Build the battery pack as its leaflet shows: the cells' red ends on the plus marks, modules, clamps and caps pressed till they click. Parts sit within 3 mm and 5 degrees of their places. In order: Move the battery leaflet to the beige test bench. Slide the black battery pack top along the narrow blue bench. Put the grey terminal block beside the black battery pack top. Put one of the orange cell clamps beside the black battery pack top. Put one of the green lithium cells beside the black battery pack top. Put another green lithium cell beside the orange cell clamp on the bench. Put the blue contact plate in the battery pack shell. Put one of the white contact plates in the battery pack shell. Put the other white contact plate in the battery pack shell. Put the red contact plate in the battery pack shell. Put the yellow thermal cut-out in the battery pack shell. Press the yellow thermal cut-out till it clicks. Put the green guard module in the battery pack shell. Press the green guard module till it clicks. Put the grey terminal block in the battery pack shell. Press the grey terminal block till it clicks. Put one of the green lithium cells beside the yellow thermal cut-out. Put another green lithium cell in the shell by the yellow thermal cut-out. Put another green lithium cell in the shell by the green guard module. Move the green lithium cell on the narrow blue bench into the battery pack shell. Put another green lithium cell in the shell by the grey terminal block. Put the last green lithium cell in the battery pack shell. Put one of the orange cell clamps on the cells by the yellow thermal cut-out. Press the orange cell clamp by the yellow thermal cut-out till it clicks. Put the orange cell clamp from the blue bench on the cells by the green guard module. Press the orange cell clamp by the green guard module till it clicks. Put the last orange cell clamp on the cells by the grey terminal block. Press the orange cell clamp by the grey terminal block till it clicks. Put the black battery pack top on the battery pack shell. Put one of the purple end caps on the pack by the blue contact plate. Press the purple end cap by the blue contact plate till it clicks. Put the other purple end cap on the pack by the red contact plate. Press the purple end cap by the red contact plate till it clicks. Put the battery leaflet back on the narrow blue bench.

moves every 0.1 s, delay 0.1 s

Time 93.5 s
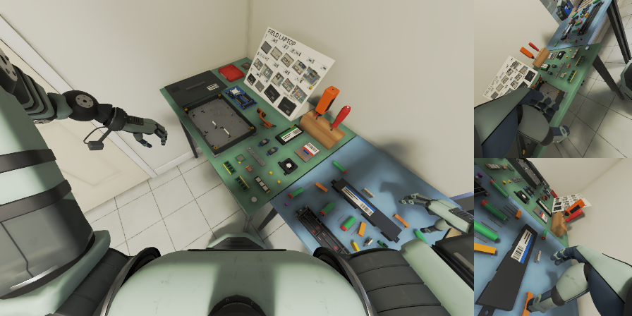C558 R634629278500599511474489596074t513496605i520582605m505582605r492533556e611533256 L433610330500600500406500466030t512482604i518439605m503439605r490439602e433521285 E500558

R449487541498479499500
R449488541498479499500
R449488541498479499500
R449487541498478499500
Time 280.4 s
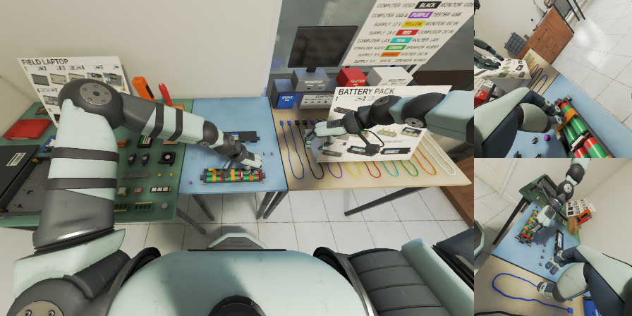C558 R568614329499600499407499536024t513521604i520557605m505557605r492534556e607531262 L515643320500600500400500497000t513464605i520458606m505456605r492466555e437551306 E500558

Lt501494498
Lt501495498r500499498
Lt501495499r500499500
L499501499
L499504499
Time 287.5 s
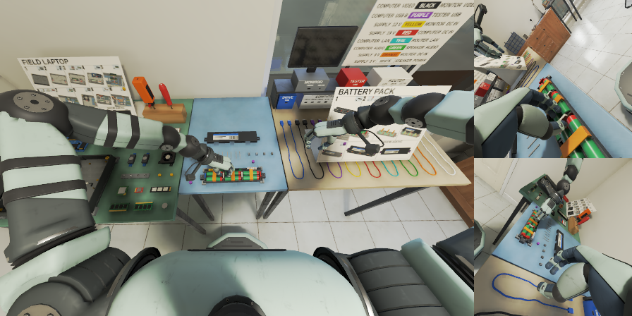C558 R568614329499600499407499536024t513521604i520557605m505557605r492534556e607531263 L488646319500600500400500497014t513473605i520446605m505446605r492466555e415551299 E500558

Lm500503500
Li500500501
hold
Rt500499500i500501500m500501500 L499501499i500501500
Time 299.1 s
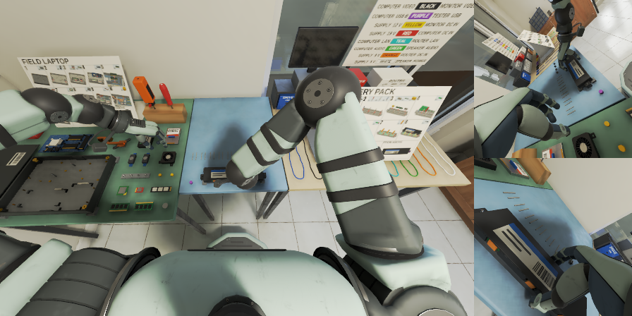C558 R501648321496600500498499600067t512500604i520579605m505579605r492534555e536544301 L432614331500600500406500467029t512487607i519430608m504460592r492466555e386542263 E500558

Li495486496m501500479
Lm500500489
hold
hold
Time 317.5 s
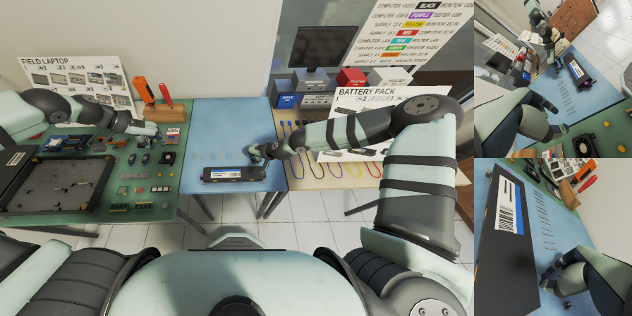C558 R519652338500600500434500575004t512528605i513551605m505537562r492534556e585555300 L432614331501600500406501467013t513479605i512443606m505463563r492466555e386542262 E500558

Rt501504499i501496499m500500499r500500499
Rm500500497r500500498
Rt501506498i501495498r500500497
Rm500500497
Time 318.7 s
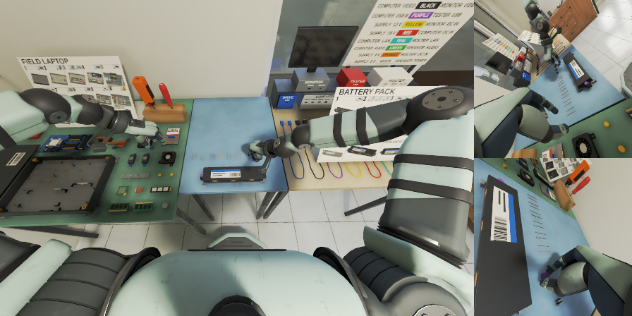C558 R520644335500600500441500580002t512529605i513550605m506537558r492535551e586549298 L432614331501600500406501467013t513479605i512443606m505463563r492466555e386542262 E500558

R516496472500531500500e476486504
R516499472500532500500e462484508
R515501475500529499500
R510505484500519499500
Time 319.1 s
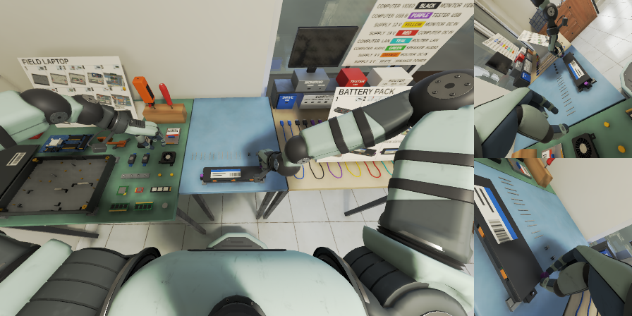C558 R527642324499600500480500598002t512529605i513550605m506537558r492535551e577542298 L432614331501600500406501467013t513479605i512443606m505463563r492466555e386542262 E500558

R505509493500509500500
R503509498
R502504499
hold
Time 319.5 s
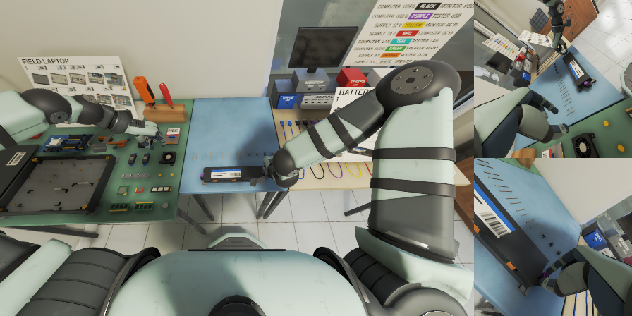C558 R529645320499600500497500600002t512529605i513550605m506537558r492535551e568542301 L432614331501600500406501467013t513479605i512443606m505463563r492466555e386542262 E500558

hold
hold
hold
R501500500501500498500
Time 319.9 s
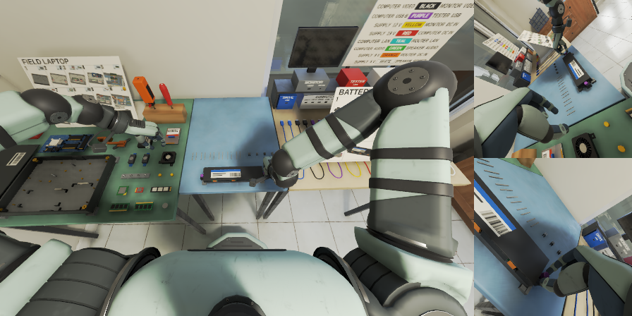C558 R529645320499600500497500600002t512529605i513550605m506537558r492535551e567542301 L432614331501600500406501467013t513479605i512443606m505463563r492466555e386542262 E500558

R500500500502500496500
R499502499
R500503498500500498500
R501504499
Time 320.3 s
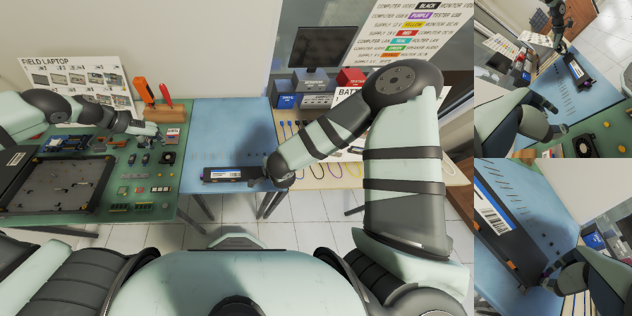C558 R529645320503600502497498600002t512529605i513550605m506537558r492535551e563542302 L432614331501600500406501467013t513479605i512443606m505463563r492466555e386542262 E500558

R501504499500500500500
hold
hold
hold
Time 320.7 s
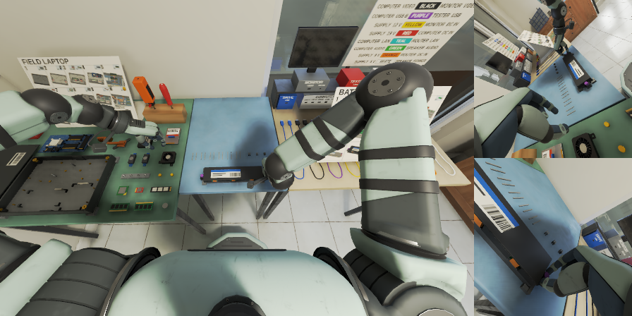C558 R529647320504600501497499600002t512529605i513550605m506537558r492535551e561543303 L432614331501600500406501467013t513479605i512443606m505463563r492466555e386542262 E500558

Rt501503500i500498500
R501500499t501500500i500499500
Rt500499500i500501500
hold
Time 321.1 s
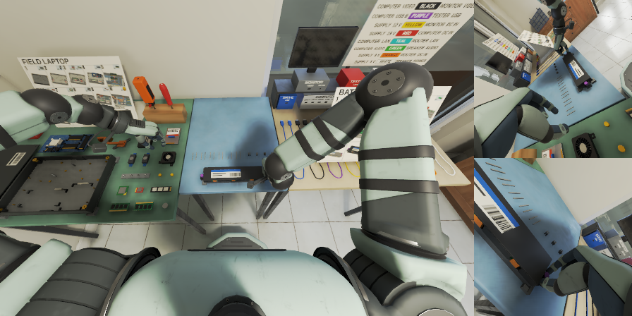C558 R529647320504600502497499600003t513529605i513550606m506537558r492535551e562543303 L432614331501600500406501467013t513479605i512443606m505463563r492466555e386542262 E500558

Rt500499500i500501500
Rt500499500i500502500
Rt500496500i500504500
Ri500503500m500500501
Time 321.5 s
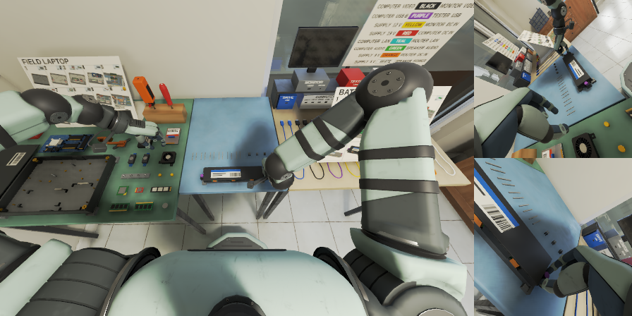C558 R529647320504600501497499600005t512527605i513552605m506537558r492535551e562543303 L432614331501600500406501467013t513479605i512443606m505463563r492466555e386542262 E500558

Rm500500502r500499502
Ri499501500r500499503
Rm500500502r500499504
Rm500500502
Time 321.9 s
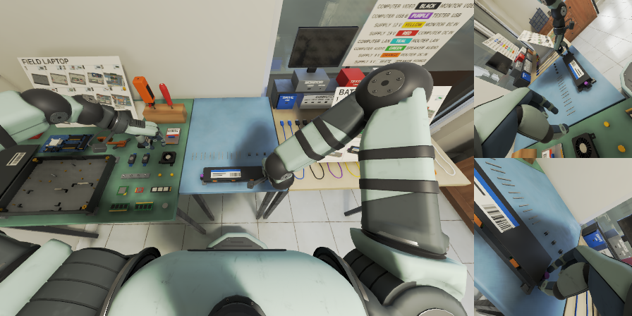C558 R529647320504600501497499600010t512524605i513555605m506537559r492534553e562543303 L432614331501600500406501467013t513479605i512443606m505463563r492466555e386542262 E500558

hold
Rm500500502
R501497499
R501494499
R501492499500500502500
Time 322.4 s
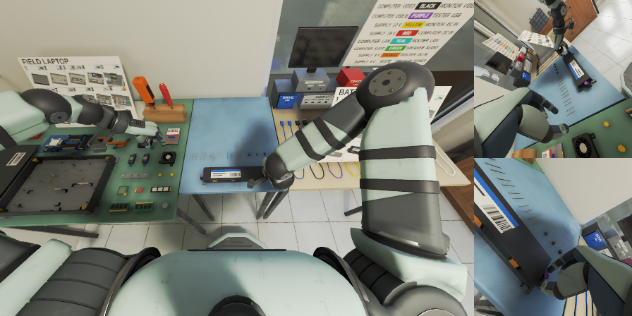C558 R529646320504600501497499600010t512524605i513555605m506536562r492534555e562543303 L432614331501600500406501467013t513479605i512443606m505463563r492466555e386542262 E500558

R500492500499500504500
R500494501499500504500
R501497500500500503500
hold
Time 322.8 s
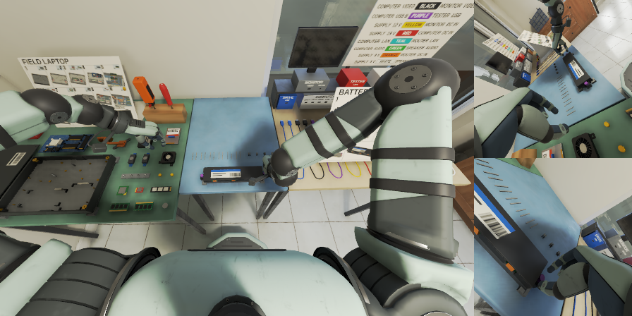C558 R529644321499600501497499600010t512524605i513555605m506536562r492534555e566541301 L432614331501600500406501467013t513479605i512443606m505463563r492466555e386542262 E500558

hold
R500500499
hold
Rt500503500i500498500
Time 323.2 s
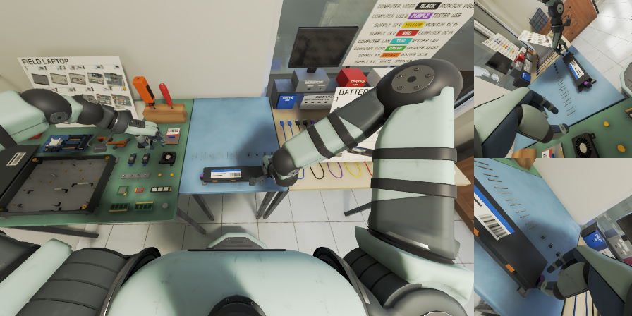C558 R529644321498600501497499600010t512524605i513555605m506536562r492534555e567541301 L432614331501600500406501467013t513479605i512443606m505463563r492466555e386542262 E500558

Rt500507500i500495500
hold
Rt500506500i501495500
Rt500506500i501495500
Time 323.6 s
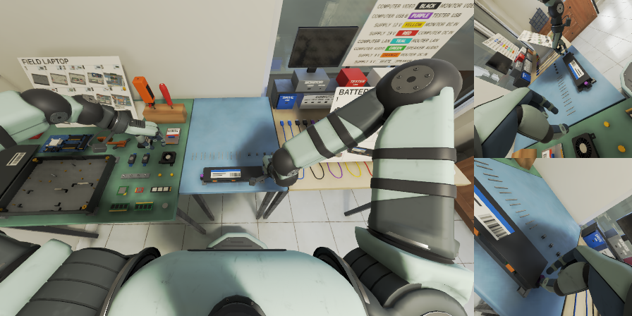C558 R529644321498600501497499600002t512529605i513551605m506536562r492534555e567541301 L432614331501600500406501467013t513479605i512443606m505463563r492466555e386542262 E500558

Rt500506500i501495500
Rt500505500i500495500
Rt500503499i500495499
Rt501507498i501494498m500500499r500500499
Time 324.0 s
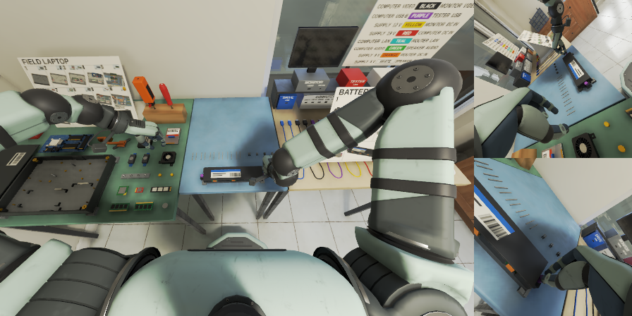C558 R529644321498600501497499600000t512535605i514546606m506537562r492534555e567541301 L432614331501600500406501467013t513479605i512443606m505463563r492466555e386542262 E500558

Rt501508497i501493497m500500497r500500498
Ri501494498r500500497
Rm500500497
Rm500500497r500500498
Rr500500498
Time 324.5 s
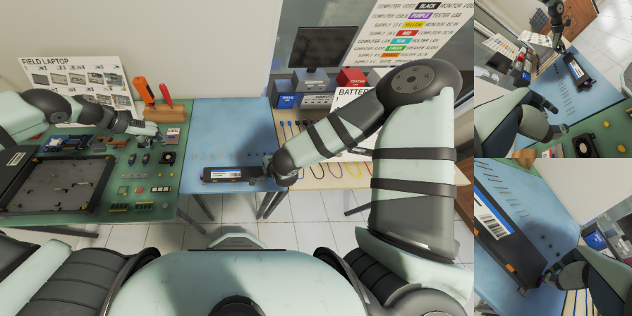C558 R529644321498600501497499600000t513537604i514545606m506537559r492534553e567541301 L432614331501600500406501467013t513479605i512443606m505463563r492466555e386542262 E500558

R501500499m500500498r500501498
R501502499
R501505499r500501499
R501507499
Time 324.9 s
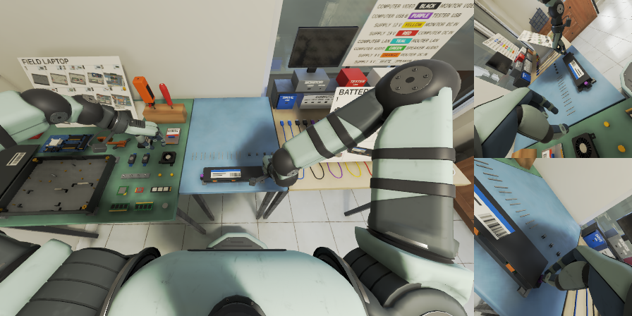C558 R529644321498600501497499600000t513537604i514545606m506537556r492535550e567541301 L432614331501600500406501467013t513479605i512443606m505463563r492466555e386542262 E500558

R501507499
hold
hold
R502507500
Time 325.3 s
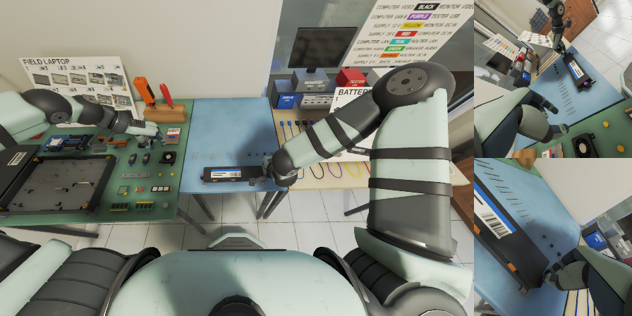C558 R529645322498600501497499600000t512537604i514545606m506537556r492535550e567543302 L432614331501600500406501467013t513479605i512443606m505463563r492466555e386543263 E500558

hold
hold
R501496499
R502485499500499500500t501501500i501498499m500500501r500500501
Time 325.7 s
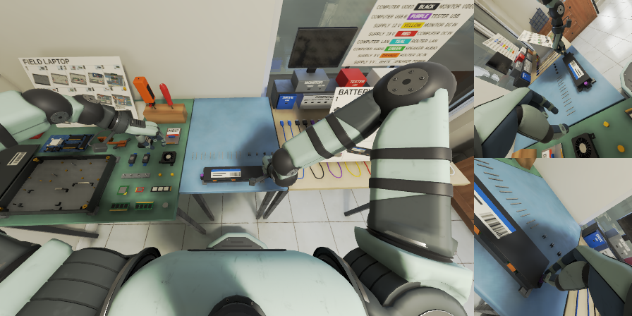C558 R529645321498600501497499600000t512537604i514545606m506537556r492535550e568543302 L432614331501600500406501467013t513479605i512443606m505463563r492466555e386542263 E500558

R506472500500495500500t500491501i499506500m500500504r500499504e526482483
R512465500500490500500t500485500i499512500m500500505r500499505e548483474
R521470502500483500500m500500505r500499504e571496466
R528477505500477500500i499508500m500500502e582513457
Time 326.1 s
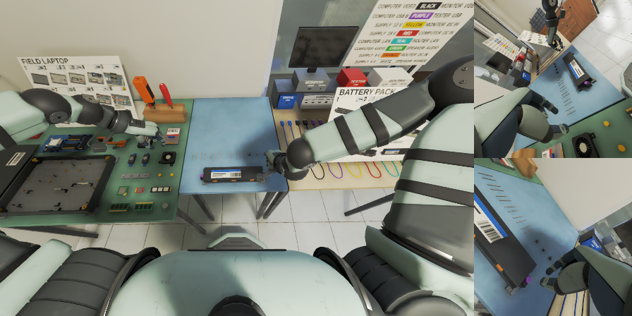C558 R532634321499600501487499599005t512527605i513552606m506537560r492534554e578536295 L432614331501600500406501467013t513479605i512443606m505463563r492466555e386542262 E500558

R533481507499473500500m499500501r500500501e581527450
R535481508500469500500e569530445
R537479508500467501500e551528449
R538479508501466500500e534523459
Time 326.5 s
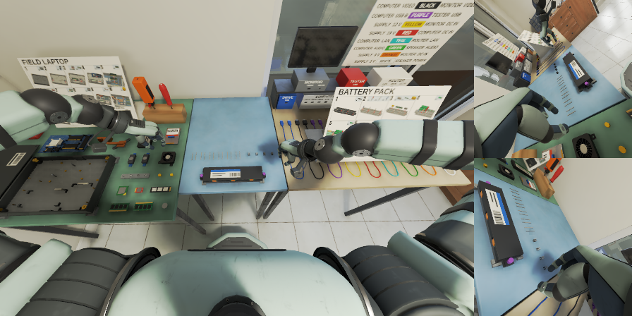C558 R545626325499600499450500586013t512522604i513558606m505537562r492534555e609544274 L432614331501600500406501467013t513479605i512443606m505463563r492466555e385542262 E500558

R538479508501467500500e518514473
R538480508500467500500e508506486
R535482507500470499500
R529484506500474499500
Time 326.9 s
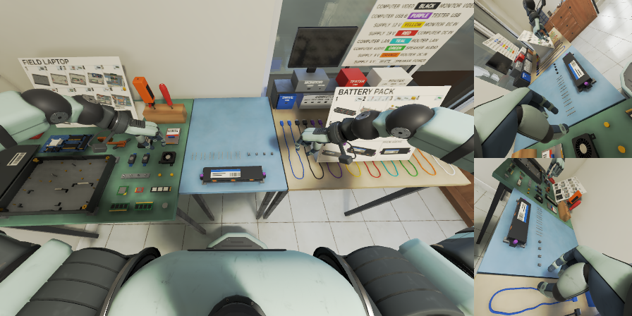C558 R562618329499600499416500554013t512521604i513558606m505537562r492534555e619551261 L432614331501600500406501467013t513479605i512443606m505463563r492466555e386543263 E500558

R519489504500482499500
R509495501
hold
R500499498499500500500
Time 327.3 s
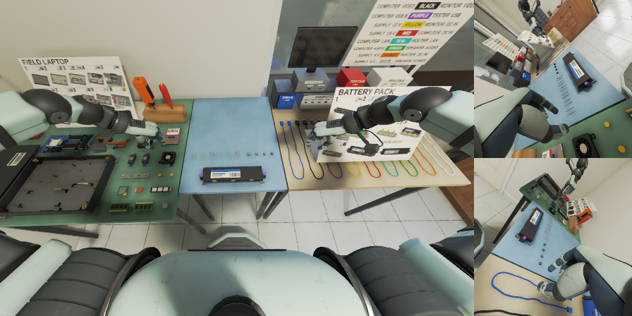C558 R569614330500600499407500535013t512521604i513558606m505537562r492534555e618548262 L432614331501600500406501467013t513479605i512443606m505463563r492466555e386542262 E500558

hold
hold
hold
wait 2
R499500498
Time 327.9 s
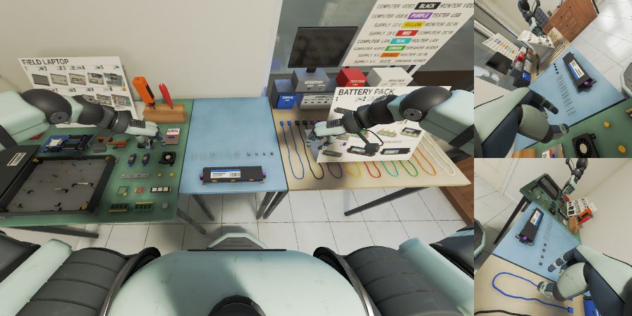C558 R568614330500600498406500535013t512521604i513558606m505537562r492534555e618548262 L432614331501600500406501467013t513479605i512443606m505463563r492466555e386543262 E500558

hold
hold
hold
B500498500
B499494500
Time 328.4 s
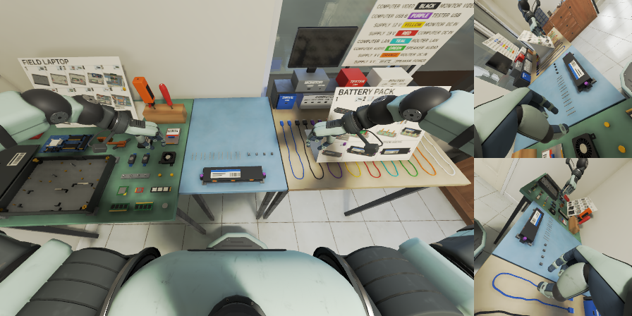C558 R568614330500600498407501536013t512521604i513558606m505537562r492534555e618548262 L432614331501600500406501467013t513479605i512443606m505463563r492466555e386543263 E500558

B498487500
R502500499 B496479500
B495471501
B494464501
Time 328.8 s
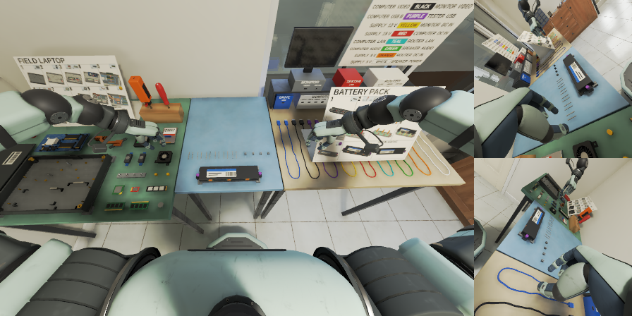C558 R569614330500600498407501535013t512521604i513558606m505537562r492534555e618548262 L433614331501600500406501467013t513479605i512443606m505463563r492466555e385542263 E500558

B493457501
B492452501
B491447501
B490442501
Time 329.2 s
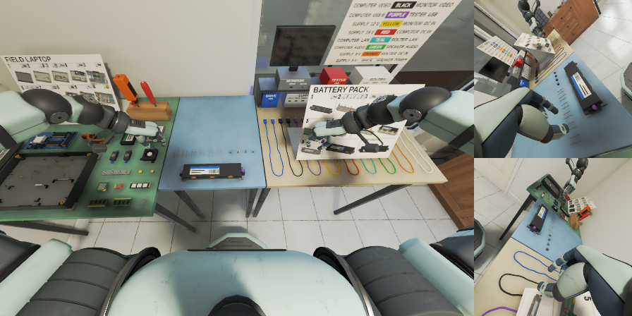C558 R568614330500600498407501536013t512521604i513558606m505537562r492534555e615548263 L432614331501600500406501467013t513479605i512443606m505463563r492466555e383542263 E500558

B489438501
B489434501
B489432501
B488430501
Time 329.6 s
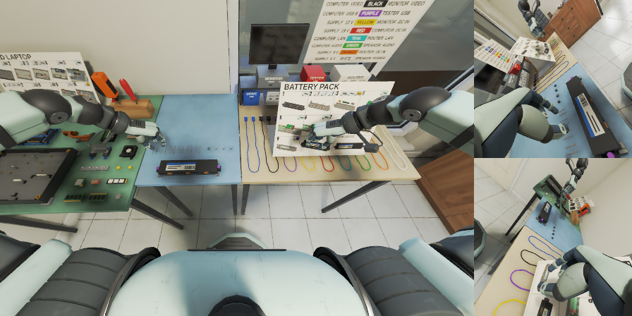C558 R568614330500600498407501536013t512521604i513558606m505537562r492534555e614548263 L432614331501600500406501467013t513479605i512443606m505463563r492466555e382543263 E500558

B488429501
B488429501
B488429501
B488431501
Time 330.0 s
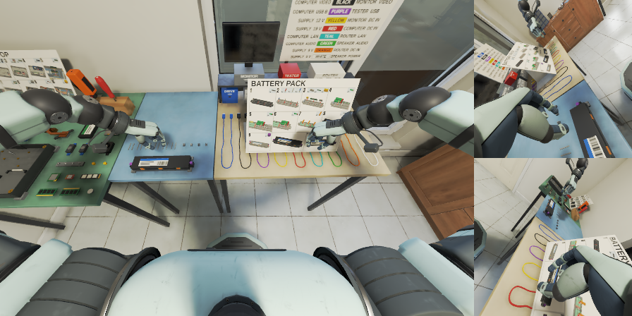C558 R568614330500600498407500535013t512521604i513558606m505537562r492534555e614548263 L432614331501600500406501467013t513479605i512443606m505463563r492466555e382543263 E500558

B489433502
B490436502
B490439501
B490444501
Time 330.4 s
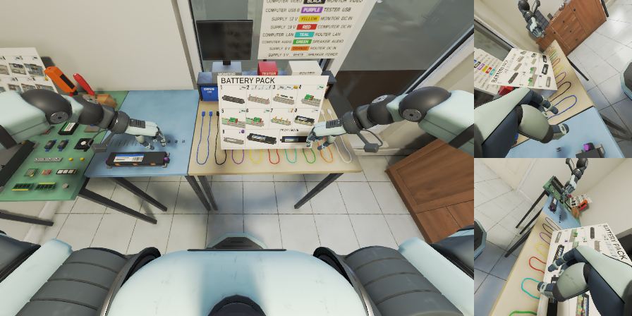C558 R568614330500600498407500535013t512521604i513558606m505537562r492534555e614548263 L432614331501600500406500467013t513479605i512443606m505463563r492466555e382543263 E500558

B491449501
B493454501
B494460500
B494467500
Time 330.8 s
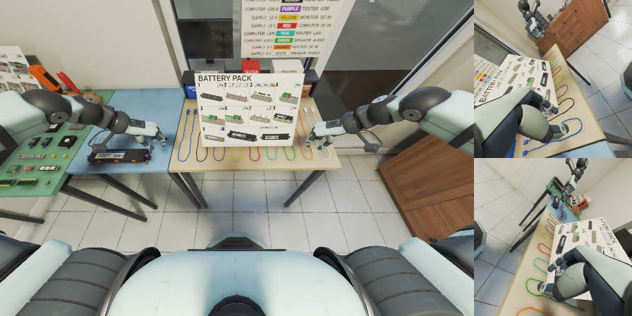C558 R568614330500600498407500535013t512521604i513558606m505537562r492534555e615548263 L432614331501600500406500467013t513479605i512443606m505463563r492466555e383543263 E500558

B495474500
B497480501
B498488501
hold
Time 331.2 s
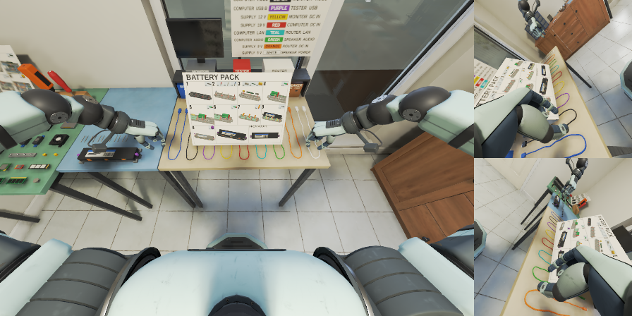C558 R568614330500600498407500535013t512521604i513558606m505537562r492534555e616548263 L432614331501600500406500467013t513479605i512443606m505463563r492466555e384543263 E500558

hold
R498498500500501501500i500499500 L498500500500499498500t500499500i500501500
R500498503501508508500t500497500i500503500 L500498503501492492500t500502500i500498500
R502497508501516515500 L502496507502484485500t500503500i500496500
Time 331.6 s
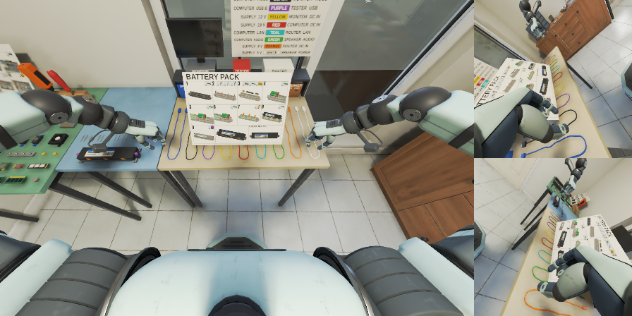C558 R568614330498600498407499537013t512521604i513557606m505537562r492534555e618548262 L432614331503600500406503465012t513479605i513443606m505463563r492466555e386543262 E500558

R502497510500521521500t500497500 L502494509501478480500
R502496512499523524500 L501495511500476477500
R501496513497524525500 L501496512498476476500
R501496514495523525500 L501497513496476475500
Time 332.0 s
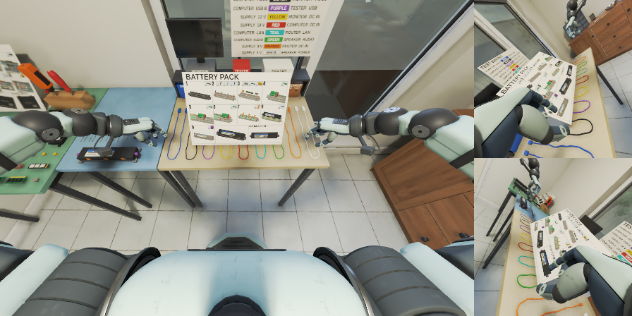C558 R568613336468595503427473563018t512518604i513560606m505537562r492534555e623560256 L433612336531595506427528438017t512481605i513439606m505463563r492466555e378556256 E500558

R501497514493522525500 L501496513494477474500
R501498513492521526500 L501497512492478474500
R501498513490520526500 L502496512490480474500
R501498513488519527500 L503496512488481473500
